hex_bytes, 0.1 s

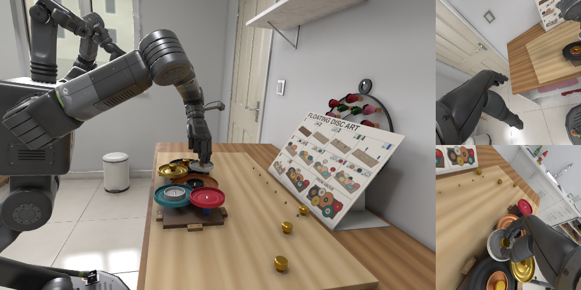R -35 269 762, -1 100 0, 33 0 -94, 23, tips 15 27 125, 24 66 125, 7 65 126, -10 43 56, -22 42 50. L -413 24 1062, 0 100 0, -89 0 -46, 96, tips 15 12 123, 21 -106 124, 4 -106 125, -13 -107 122, -28 -104 102. Base. Camera 372, 2 27 96, 100 -7 0

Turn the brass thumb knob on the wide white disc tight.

8047FC8037F97FA582AF28007E57F37FF8217FF8008307F38047FB8178008008007FA803801800800800000800800800800800800800800800800800800800800800800800800
